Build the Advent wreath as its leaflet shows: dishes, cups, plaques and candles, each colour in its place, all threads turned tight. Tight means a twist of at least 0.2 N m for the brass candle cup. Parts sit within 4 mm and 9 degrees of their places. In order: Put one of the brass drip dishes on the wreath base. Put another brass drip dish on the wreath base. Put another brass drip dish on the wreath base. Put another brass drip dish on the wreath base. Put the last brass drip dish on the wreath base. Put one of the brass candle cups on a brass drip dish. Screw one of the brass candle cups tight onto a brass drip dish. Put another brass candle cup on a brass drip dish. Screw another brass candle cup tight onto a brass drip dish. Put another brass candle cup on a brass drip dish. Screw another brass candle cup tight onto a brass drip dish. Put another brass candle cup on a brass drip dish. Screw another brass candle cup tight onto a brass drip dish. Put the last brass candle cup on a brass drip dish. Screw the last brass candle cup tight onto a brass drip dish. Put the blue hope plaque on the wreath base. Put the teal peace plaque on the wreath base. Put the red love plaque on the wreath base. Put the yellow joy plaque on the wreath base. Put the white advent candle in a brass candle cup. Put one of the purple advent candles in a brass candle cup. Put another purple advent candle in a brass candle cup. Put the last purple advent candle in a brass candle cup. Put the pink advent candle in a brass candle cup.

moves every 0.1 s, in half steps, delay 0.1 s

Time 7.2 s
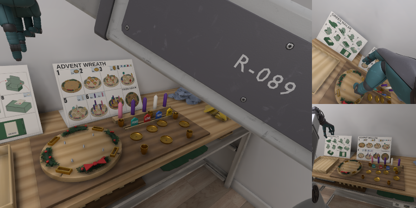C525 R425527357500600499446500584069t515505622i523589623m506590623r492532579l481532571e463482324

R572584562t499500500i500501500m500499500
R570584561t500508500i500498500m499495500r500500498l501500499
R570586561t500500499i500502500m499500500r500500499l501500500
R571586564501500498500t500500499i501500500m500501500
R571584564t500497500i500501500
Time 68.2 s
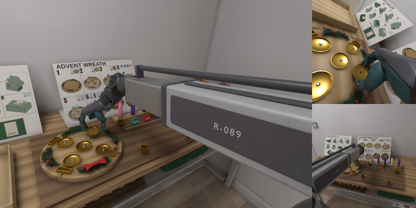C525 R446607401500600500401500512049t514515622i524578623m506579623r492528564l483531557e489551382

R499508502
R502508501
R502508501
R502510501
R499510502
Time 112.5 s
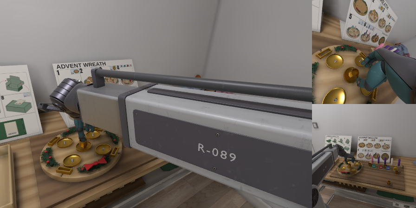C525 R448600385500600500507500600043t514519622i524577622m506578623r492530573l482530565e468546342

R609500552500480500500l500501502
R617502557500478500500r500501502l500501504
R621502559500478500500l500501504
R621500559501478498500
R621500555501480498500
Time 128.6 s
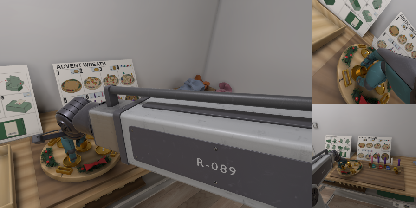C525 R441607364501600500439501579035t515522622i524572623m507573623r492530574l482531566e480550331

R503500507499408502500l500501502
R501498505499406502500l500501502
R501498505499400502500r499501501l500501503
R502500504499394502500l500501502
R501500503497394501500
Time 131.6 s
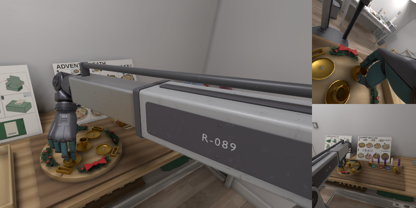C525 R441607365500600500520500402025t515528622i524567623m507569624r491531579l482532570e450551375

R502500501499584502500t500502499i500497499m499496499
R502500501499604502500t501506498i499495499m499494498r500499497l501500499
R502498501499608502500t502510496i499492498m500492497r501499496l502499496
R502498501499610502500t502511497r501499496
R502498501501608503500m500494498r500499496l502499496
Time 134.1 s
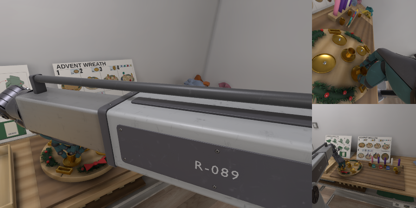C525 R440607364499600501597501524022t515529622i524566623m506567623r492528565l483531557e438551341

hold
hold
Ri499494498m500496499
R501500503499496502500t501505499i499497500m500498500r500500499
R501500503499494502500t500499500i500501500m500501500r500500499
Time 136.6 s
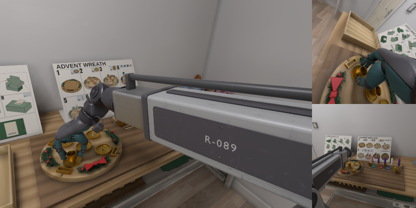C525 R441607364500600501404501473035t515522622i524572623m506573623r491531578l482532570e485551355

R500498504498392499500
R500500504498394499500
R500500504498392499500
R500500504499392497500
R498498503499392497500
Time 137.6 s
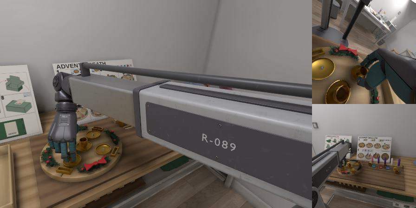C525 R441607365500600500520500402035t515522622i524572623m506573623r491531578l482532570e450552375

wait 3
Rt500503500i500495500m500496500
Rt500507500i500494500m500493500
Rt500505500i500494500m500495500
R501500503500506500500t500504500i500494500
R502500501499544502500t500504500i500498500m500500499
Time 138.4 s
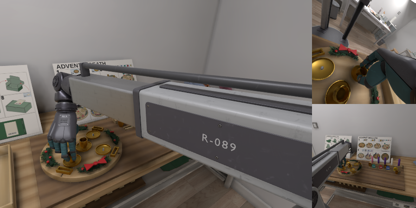C525 R441607365500600500520500402025t515528622i524567623m506569623r491531578l482532570e450552375

R502500501499586502500t500504500
R502500501499606502500t501502499i499496499m500497499
R502500501499606502500t502506498i498493499m500494499r500499498l501500499
R502500501499608502500t502510496i498491498m500492498r500499496l501499496
R502500501499608502500t502512496i498491498l502499496
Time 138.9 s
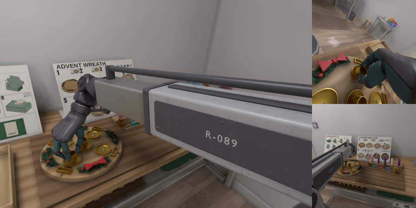C525 R441607364501600500442500419023t514529622i524566623m506568623r491531578l482532569e468552373

R502500501502608501500r500499496l502499496
R502498501502608501500r500499496l501499496
R502498501501608503500r500499496l501499496
R502500501501608503500r500499496l501499496
R502500501502602501500r500499496l501500496
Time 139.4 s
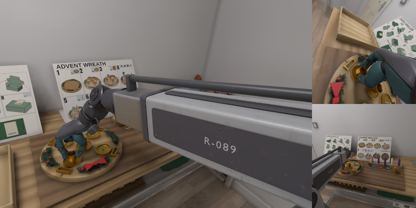C525 R441607364501600499400501506022t515529621i524566623m506567623r492530572l483530562e486551353

R500498500502594501500
R500498500502590501500r500499496l500500498
R500500500500590500500
R499500502500590500500r500500496l500501498
R499500502501598498500
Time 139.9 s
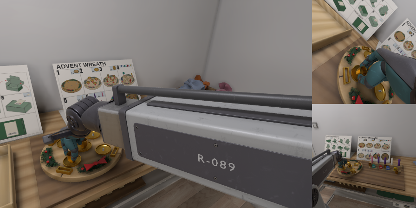C525 R441607364500600499440501580022t515529621i524566623m506567623r492528568l483530558e482550333

R499500502501606498500
R499500502501610498500r500500497
R499500502501608498500
R498500503499608497500
R500500504498610499500
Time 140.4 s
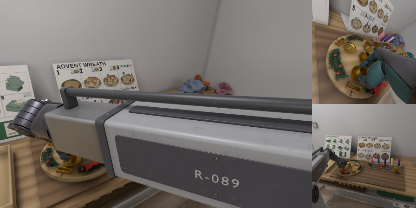C525 R440607364499600500533500594022t514529621i524566623m506567623r492529565l483531556e460551326

R501500503498606499500
R501500503498606496500
R500500504497608498500
R501500503497594498500
R501498503497554498500
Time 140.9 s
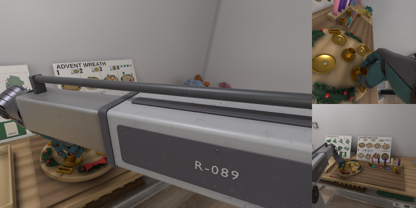C525 R440607365499600501597501524022t514529621i524565623m506567623r492528565l483531556e438552341

R499498502498518499500
Rt502510498m500495499
Rt502508498i499493499m500496499
Rt501505498i499495499m500497499
R501500503500498500500t500501500i500499500m500499500r500500499
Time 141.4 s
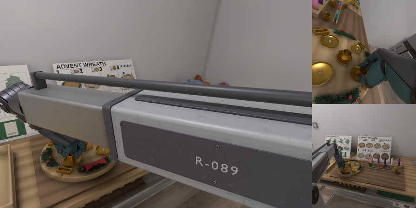C525 R440607365500600500600500509022t514529622i524566623m506567623r492528565l483531556e435552347

R501500503500496500500t500500499i499500500m500500499r500500501
R499500502500492500500t500499500i500501500m500501500r499500500
R499500502500478500500i500501500r500500499
R500500500500442500500t500499500i500502500m500501500r500500499
R500500500500410500500t500496500i500504499m500503499
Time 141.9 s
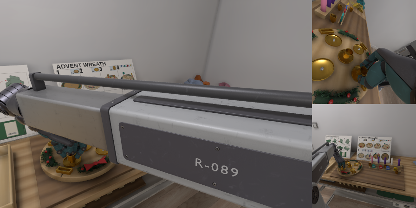C525 R440607365500600500597500523026t514527622i524568624m506569623r492528565l483531556e435552345

R502498501500396500500i500508499m500505499r500500503l500500505
R503498499502392501500t501496500i500504499m500504500r500501506l499500505
R503500499502394501500m500501501l499500507
R503500499502394501500l499501509
R503500499502394501500r499502507l500501509
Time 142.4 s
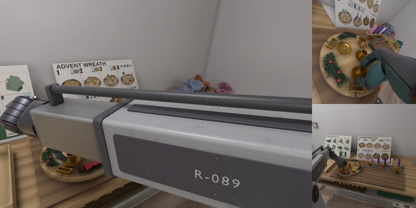C525 R440607364500600499537501593036t515523621i524573623m506574623r492529571l482531562e453551328

R504500500502392501500m500499500l500500505
R503500502502394501500r500501503l500501504
R503500502501396503500r500501501
R505498503501402503500
R504498505501410503500
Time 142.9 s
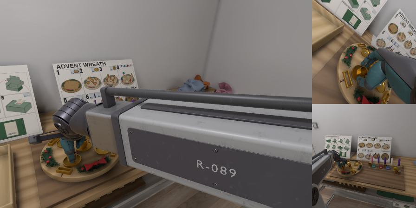C525 R440608363501600499443501582035t515523621i524573623m506573623r492531578l481532570e477551329

R504500505501410503500
R504500505499410502500
R503498507499404502500
R501498505499398502500
R500500504497396501500
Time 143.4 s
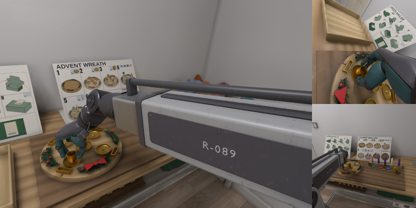C525 R441607364501600501400501509035t515523621i524573623m506573623r491532578l481532570e486551346

R500500504497394501500
R501498505497392501500
R501498505498392499500
R501500505498394499500
R501500503498394499500
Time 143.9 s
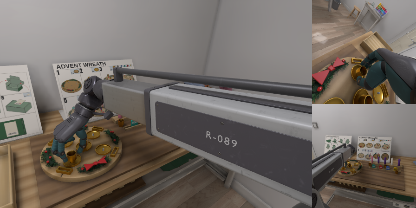C525 R441607364500600502438501422035t515523621i524573623m506573623r491532578l481532570e475551369

R501500503497394498500
R498498503498392496500
R498498503499418497500
R499498502499460497500
hold
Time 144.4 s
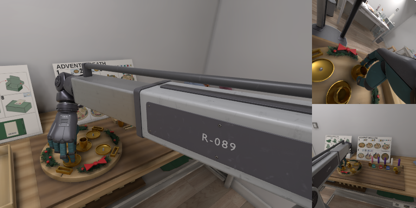C525 R441607365499600500518500402035t515523621i524573623m506573623r491532578l481532570e452552375

hold
hold
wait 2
Rt500502501i499498501m500496500
R503498502t500506501i499495501m500494500
Rt500509500i500492500m500494500
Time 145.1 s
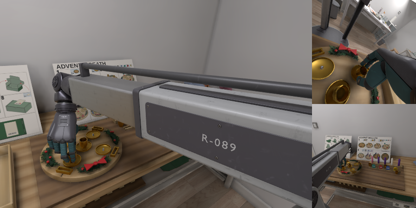C525 R441607365500600500520500402033t515523622i524572623m506571623r491532578l481532570e450552375

R501500503499506502500t500505500m500494500
R501500503499544502500t500505499i500494499m500499499
R503500502500584500500m500496498l501500500
R503500502500604500500t501508497i499493499m500494497r500499497l501499498
R502500501499610502500t503511496i498491498m500491497r500499496l502499496
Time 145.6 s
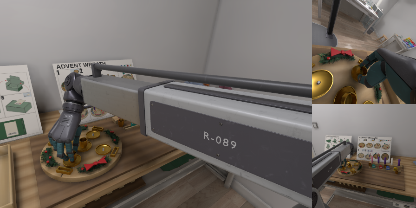C525 R441607365501600500479500402023t514529622i524567623m506568623r491532578l482532570e458552376

R502500501499610502500r500499496
R502500501499610502500r500499496l502500496
R502498501501610503500t502511497r500499496l502499496
R502498501501610503500m500493498r500499496l501499496
R502500501501608503500r500499496l501499496
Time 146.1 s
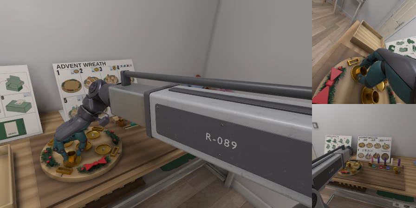C525 R441607364501600500406501466022t515529622i524566623m506567623r492530572l483531564e481551363

R502500501501608503500
R502498501502602501500r500499496l501500497
R500498500502594501500
R500500500502590501500r500499496l500500498
R500500500500590500500r500500496l500501499
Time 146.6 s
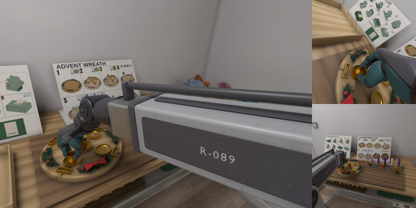C525 R441608364501600499417501556022t515529622i524566623m507567623r492529568l484530559e485551339

R499500502500592500500
R499500502502598501500
R499500502502604501500r500500497l500500499
R499500502501608498500
R498500503499608497500
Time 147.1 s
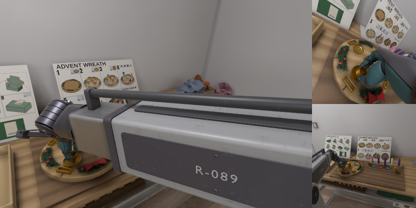C525 R441608364499600499493501600022t515529622i524566623m507567623r492529565l483531557e471551326

R498500503498608499500
R498500503500608500500
R500500504499608497500
R501500503498608496500
R501500503498608499500
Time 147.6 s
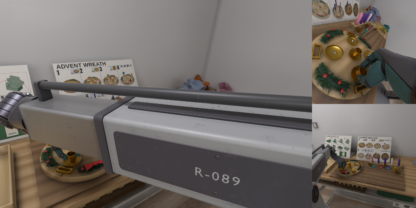C525 R440608364499600500581501559022t515529622i524565623m507567623r492529564l483531556e445551333

R500500504498594499500
R501500503497556498500
hold
R499500502t503511497i499494499m499494498
R499500502500500500500t502508497i499495499m499495498l501500501
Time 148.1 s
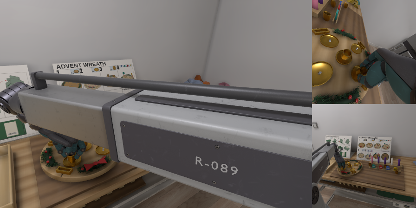C525 R441608365500600500600500509022t515529622i524565623m507567623r492529564l483531556e435552347

Rt502505499i500496500m500497499
R501500503500498500500t500501500i500499500m501499500r500500499l500500501
R501500503500496500500t500499500i500500499m501500500r499500500l499500500
R501500503500492500500i499501500m500501500r499500500
R499500502500478500500t500499500i500502500r501500500
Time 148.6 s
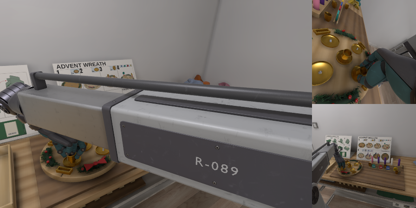C525 R440608365500600500599500511025t515527622i524566623m507568623r492529564l482531556e435552347

R499500502500442500500t500499500i500503500m500501500r501500500l501500500
R502500501500410500500t500496500i500507500m500503500
R502498501502396501500t500495500i500505499m500504499r499501505l501500506
R503498499502394501500r499500503l500501509
R503500499502394501500i500500499m500501500r499501509l500500506
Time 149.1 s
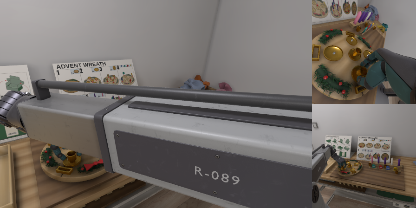C525 R440607365500600500570500571034t515523622i524573624m506572623r492529567l483530559e443552334

R503500499502392501500r499501506l500501508
R503500502502392501500r499502505l500501507
R503500502502392501500r500502504
R503500502501392503500r500501503
R505500503501396503500l500501502
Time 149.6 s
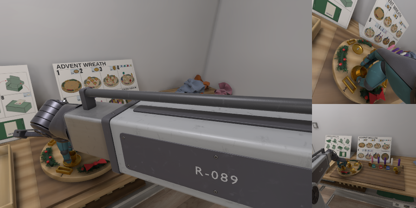C525 R440608364501600499477501597035t515522622i524573623m506573623r491531576l482531569e468551326

R505498503501402503500r500500501l500501502
R504498505501408503500
R503498507501410503500
R501498505499408502500
R501500505499406502500
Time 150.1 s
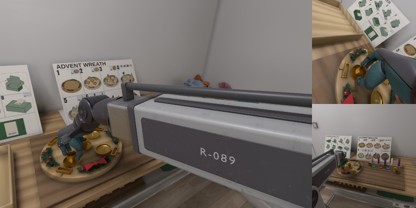C525 R441608364501600501410501543035t515522622i524573623m506572623r492531578l481532570e485551339

R501500505499398502500
R500498504499394502500
R500498504497392501500
R500500504497416501500
R500498504497458501500
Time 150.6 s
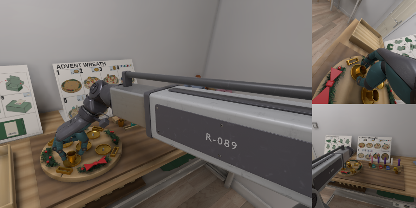C525 R441608365500600501412501453035t515522622i524573623m506572623r492531578l481532570e482551361

hold
hold
R502500501498500499500
hold
hold
R501500503
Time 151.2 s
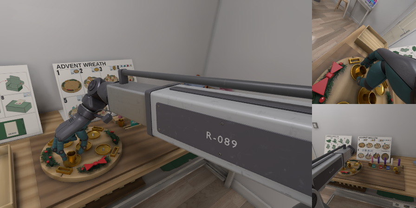C525 R441607365500600500417500444035t515522622i524573623m506572623r492531578l481532570e479551366

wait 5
R501500498t500502500i500499500m500497500
Rt500505500i500496500m500494500
R501500498t500509500i500492500m500494500
R502500501t500505500i500491500m500494500
Rt500504500i500496500m500499499
